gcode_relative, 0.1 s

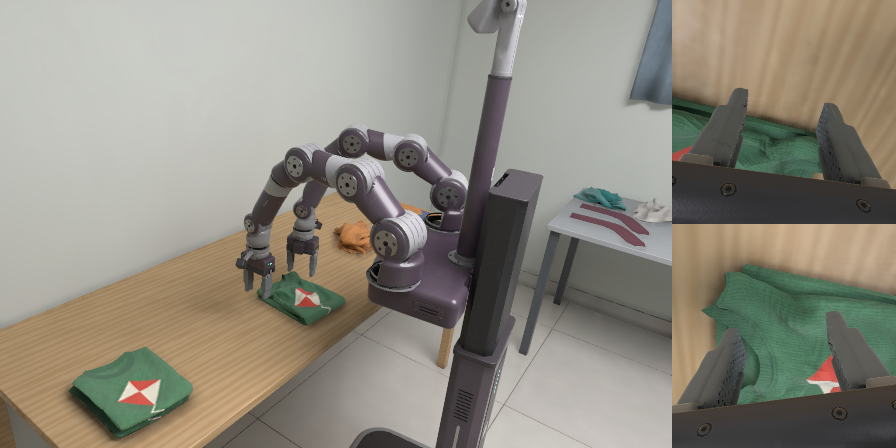R 478 -76 73, 1 0 -100, -98 -18 -1, 67. L 505 128 85, 0 0 -100, 100 -9 0, 58. Base. Camera -306 1218 920, 42 -81 -41, -87 -49 7

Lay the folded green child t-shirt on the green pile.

T1 G91 G1 X3.2 Y-3.4 Z-0.4 A0.0 B0.0 C-3.6 S64.1
T2 G91 G1 X0.3 Y-11.6 Z-2.6 A0.0 B0.0 C0.0 S59.6
